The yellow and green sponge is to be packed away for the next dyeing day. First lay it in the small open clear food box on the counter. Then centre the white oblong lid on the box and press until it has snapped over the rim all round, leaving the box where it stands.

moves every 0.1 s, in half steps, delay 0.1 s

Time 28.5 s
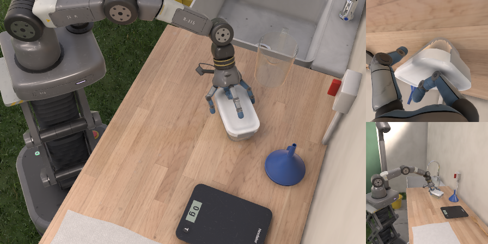C556 R548794460521586454596492528109t500443621i479500576m500565625r405500609e471724492

Ri504500502m500502500
Rt500499501i504500502m500504499
hold
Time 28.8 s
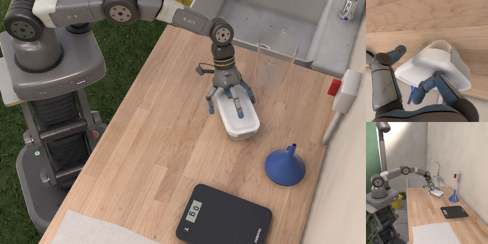C556 R548794460521586454596492528114t500441623i481500572m500568624r405500609e471725492

Rt500497501i502500508m500504499
Rt500497501i502500508m500504499
Rt500496500
Rt500497500i502500508m500504499
hold
R497510499i503500506m500503499
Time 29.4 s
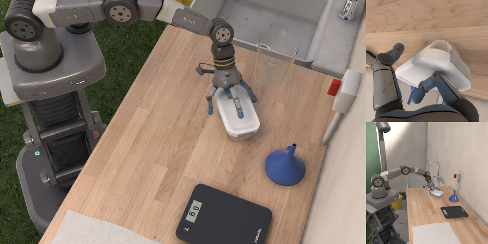C556 R548794460521586454596492528125t500436623i479500576m500574623r405500609e471725492

R497490499i503500503m500502499
R497462499i504500502
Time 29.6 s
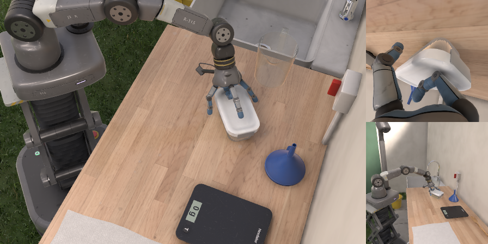C556 R548794460520586454596492528126t500435623i479500577m500575622r405500609e471725492

R497432499i504500502
R496418502i502500501
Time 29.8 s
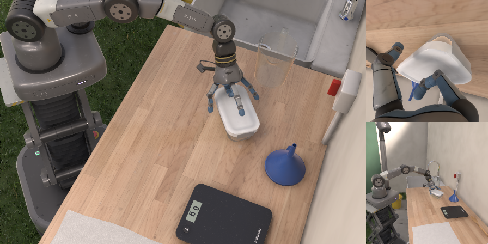C556 R548789460520586453596493527126t500435623i482500579m500576622r405500609e470723492

R496422502
R498438501i499500500
